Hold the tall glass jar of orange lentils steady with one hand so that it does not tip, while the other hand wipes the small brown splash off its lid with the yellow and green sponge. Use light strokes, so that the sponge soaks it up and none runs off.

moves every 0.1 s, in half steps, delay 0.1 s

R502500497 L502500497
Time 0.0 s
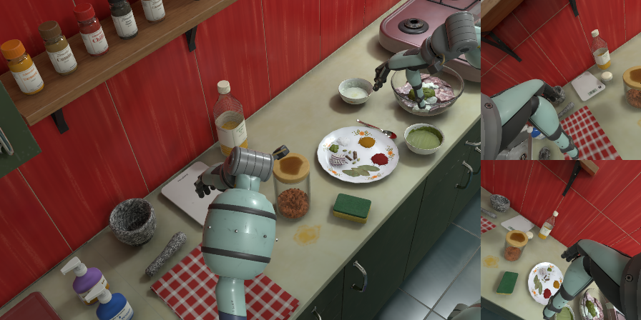C546 R569690472500600500429500571096t515488623i521606624m504606625r487607622e658683465 L468702410499600500571501430096t515512623i521394624m504394625r487393622e477693318

R502498497 Lt500501499i500498499
Lt500508497i500491496m500495498r500498499
Lt499515492i500485491m500486492r500491495
Lt501520487i500479486m500484489r500485490
Lt502518486i500481485m500484488r500483488
Lt499510490m500491492
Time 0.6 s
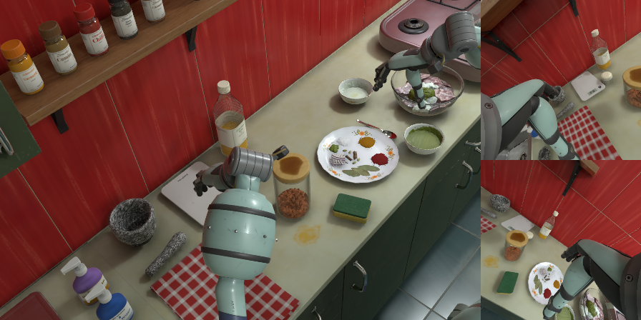C546 R569690471500600500429500571096t515488623i521606624m504606625r487607622e658683465 L468702410499600500571500430096t515526616i521382618m504382619r487385617e477693318

Lt499506494m500492493r500492494
Lr500494495
hold
Rt500499499i500502499
Rt500492497i500509496m500505498r500503499
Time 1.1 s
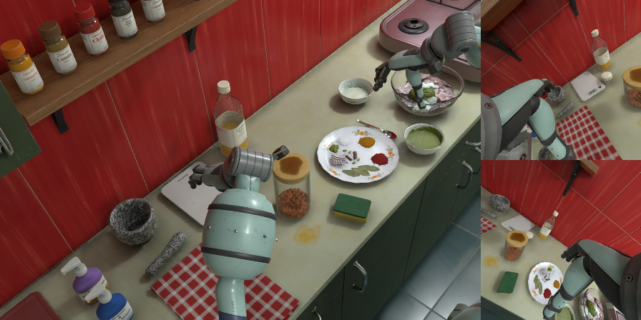C546 R569690471500600500429500571096t515488623i521606624m504606625r487607622e658683465 L468702410499600500571500430096t515536607i521370607m504370608r487370605e477693318

Rt498484492i500516490m500514492r500510495
Rt499480487i500521486m500519487r500517489
Rt502483487i500517487m500518486r500518487
Rt502490490i500511490m500512489r500511490
Rt500496495m500506495r500509492
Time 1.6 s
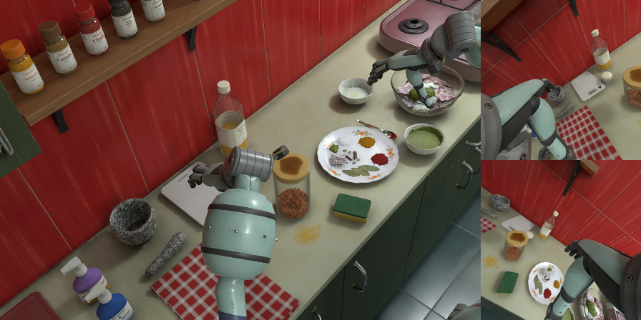C546 R569690471500600500429500571096t514468611i521625612m504624614r487622612e658683465 L468702410499600500571500430096t515536607i521370607m504370608r487369605e477693318

Rt498499498
Rt499500499i500499500r500502499
R500502497500498500500t500501500i500499501 L506500499504498498500
R495508494500496500500r500497503 L509506502512496494500
R488522489500494500500t501503503i500498503m500497503r500498502 L512518507520494490500
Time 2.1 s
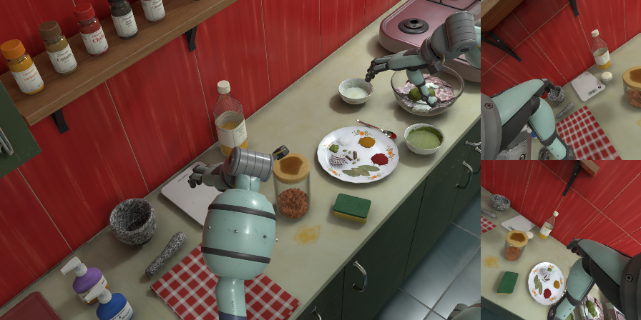C546 R568691471500600500429500570096t515464606i521629607m504630608r487630606e658683465 L468702410500600501572501430096t515536607i521370607m504370608r487369605e477693318

R481536483500490500500t500500501i500500499m500499501r500497503 L519532512527494485500
R471554478500488500500t500500501i500498501m500498501 L527546521531492483500
R462568474500488500500t500503503i500497502m500497502r500498501 L534556528532490481500
R461578473500488500500t500504504i500496504m500495504r500497502 L537564533532492481500
R461582473499488502500t500505504i500496504 L539566535533492483500
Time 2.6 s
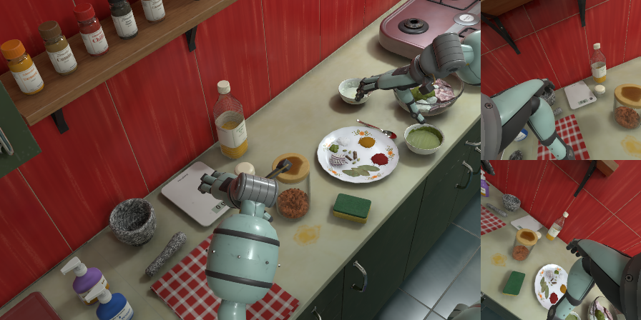C546 R562702467500600500423500564096t515466608i521627609m504628610r487626609e656687466 L474712416512596525577507436096t515536607i521370607m504370608r487369605e475705313

R462584474499490502500t500504503i500496503m500496503r500497502 L539570535533490483500
R465586476500490500500t500499499i500499500m500500499r500497503 L539570535533490480500
R468586476500488500500t500499499m500500499r500497502e470534507 L538572536533492480500e516576502
R471588478499488502500t500500501i500497502m500497502r500498502 L536572535532492481500
R475590481499488502500t500503503i500497503r500497502 L535572537533492483500
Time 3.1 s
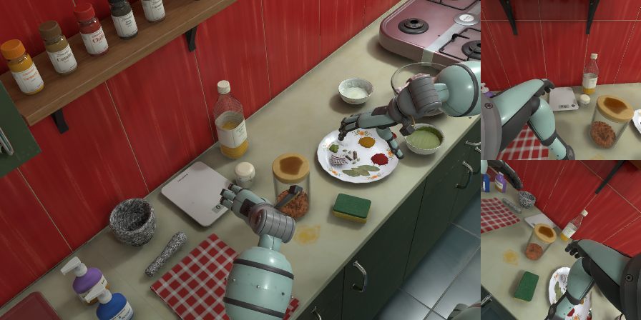C546 R551726461501600500417501555096t515469611i521623612m504624613r488622612e651696468 L484730427525581554583511446096t515536607i521370607m504370608r487369605e477725310

R479592484500488500500t500504503m500497504 L532574537533490483500
R482588487502488501500t500504502i500497503m500496504r500497502 L531572536532490481500
R488582489500490503500i500496503 L527568533532490481500
R494570491499490502500t500503502i500495504m500496503r500497502 L521560529533490483500
R499558494500488500500t500503502i500496502 L517550521533492483500
